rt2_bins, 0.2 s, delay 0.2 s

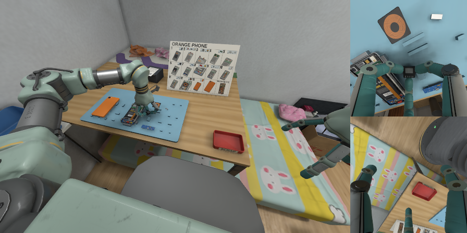R 335 -308 197, 0 0 -100, 0 100 0, 142, tips 0 -82 147, 71 41 147, -71 41 147. L 493 283 28, 0 1 -100, 5 -100 -1, 27, tips 0 23 133, 18 -10 133, -18 -10 133. Base. Camera 101 19 501, 64 17 -75, 26 -97 0

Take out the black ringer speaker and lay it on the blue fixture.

0 128 128 128 128 128 128 0 128 128 128 128 128 128 128 128 128 128 128 126 128 128 128 234 128 128 128 128 128 128 128 128 128 128 128 128
